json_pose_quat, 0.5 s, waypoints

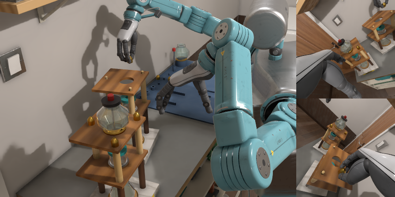R 579 -138 358, -1 0 -100, 41 91 0, 10, tips 15 33 124, 25 59 126, 6 57 125. L 341 269 401, 0 0 -100, -100 0 0, 96, tips 15 12 123, 21 -106 124, 4 -106 125. Base. Camera 280 1045 878, 17 -85 -50, -98 -17 -6
{"right": {"position": [0.579, -0.138, 0.358], "rotation": [0.004, -0.209, -0.978, 0.000], "gripper": 0.010, "thumb": [0.015, 0.033, 0.124], "index": [0.025, 0.059, 0.126], "middle": [0.006, 0.057, 0.125]}, "left": {"position": [0.341, 0.269, 0.401], "rotation": [0.001, 0.708, -0.706, -0.001], "gripper": 0.096, "thumb": [0.015, 0.012, 0.123], "index": [0.021, -0.106, 0.124], "middle": [0.004, -0.106, 0.125]}, "base": [0.000, 0.000, 0.000]}

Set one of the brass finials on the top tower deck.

{"right": {"position": [0.656, -0.088, 0.354], "rotation": [0.001, -0.264, -0.965, -0.003], "gripper": 0.000, "thumb": [0.019, 0.057, 0.115], "index": [0.021, 0.044, 0.120], "middle": [0.005, 0.047, 0.120]}, "left": {"rotation": [0.002, 0.708, -0.706, 0.000]}}
